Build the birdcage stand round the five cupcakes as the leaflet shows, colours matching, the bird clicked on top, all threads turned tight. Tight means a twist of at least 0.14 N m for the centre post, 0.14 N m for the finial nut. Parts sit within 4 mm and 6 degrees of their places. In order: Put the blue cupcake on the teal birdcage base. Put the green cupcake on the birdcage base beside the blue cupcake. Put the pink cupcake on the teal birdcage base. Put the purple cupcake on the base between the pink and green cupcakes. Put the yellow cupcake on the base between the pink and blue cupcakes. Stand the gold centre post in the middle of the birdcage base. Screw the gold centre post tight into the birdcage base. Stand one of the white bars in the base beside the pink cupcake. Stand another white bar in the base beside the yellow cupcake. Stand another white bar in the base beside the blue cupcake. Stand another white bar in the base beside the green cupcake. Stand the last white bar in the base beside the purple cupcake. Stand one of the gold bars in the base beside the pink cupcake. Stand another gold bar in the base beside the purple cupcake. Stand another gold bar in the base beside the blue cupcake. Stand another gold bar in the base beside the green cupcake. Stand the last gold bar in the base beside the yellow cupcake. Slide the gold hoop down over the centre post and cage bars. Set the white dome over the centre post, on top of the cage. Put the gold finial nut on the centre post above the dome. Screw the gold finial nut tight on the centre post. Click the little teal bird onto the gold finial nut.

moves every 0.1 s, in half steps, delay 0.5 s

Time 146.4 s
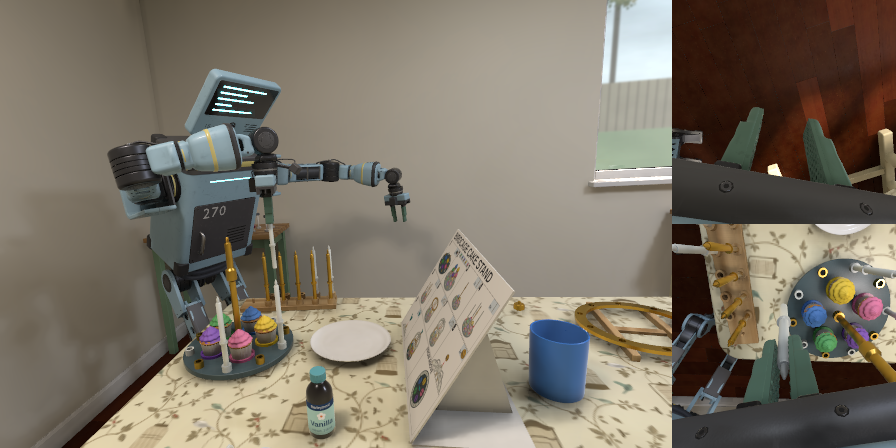C511 R451544491500600499515500401010e380500466 L572582665511599500577491437039e492519687

R500560500
R500536500
R500516500
hold
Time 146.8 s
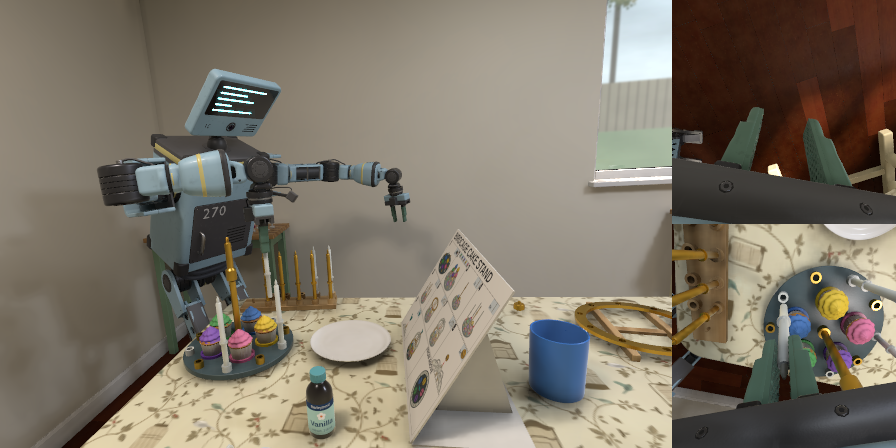C511 R448564483500600499532500405010e374511462 L572581665512599500577491437039e492519687

R500500500
hold
hold
R499500502
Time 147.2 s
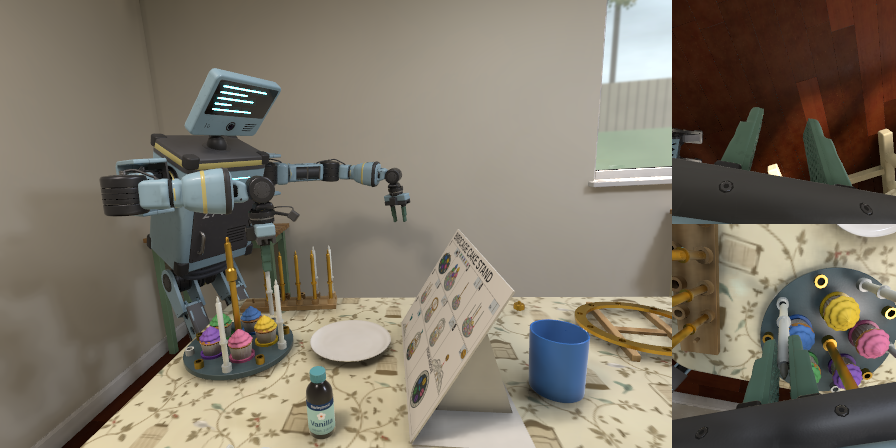C511 R448573483499600499532500405010e374515462 L572582665511599501577491437039e492519687

R500502504
R500504504
R499504502
R500506500
R500508500
R500510500
R500512500
